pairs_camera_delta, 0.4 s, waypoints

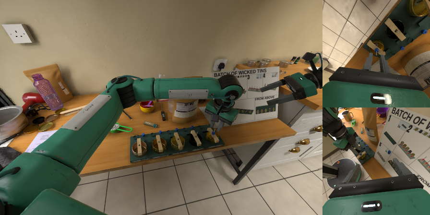R 448 -51 523, -72 34 60, 35 -58 74, 100. L 248 85 558, 11 72 68, -68 -45 58, 22. Base. Head 18 38. Camera 517, 0 -79 -62

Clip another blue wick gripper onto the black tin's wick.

R: position x=+0 y=+0 z=+0 | L: position x=-20 y=-20 z=+8 rotation rx=-0.1 ry=-13.6 rz=-10.5 | base forward=+0 left=+0 turn_left=+0.0 | head pan=-0.1 tilt=+0.0
